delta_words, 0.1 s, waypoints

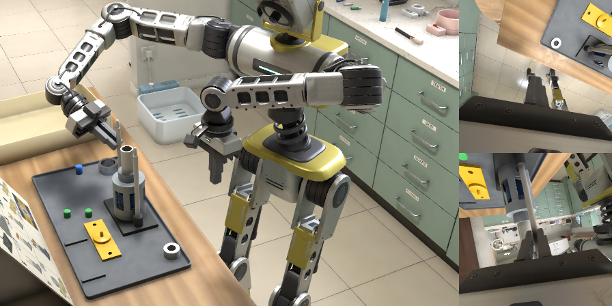R -254 880 1407, 76 45 -47, 53 -1 85, 10. L 4 829 1195, 1 100 -1, -62 1 78, 0. Camera 1909, 2 54 84, 100 -4 0

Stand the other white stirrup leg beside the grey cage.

R down 8 close 10 L right 0 tipaway 0
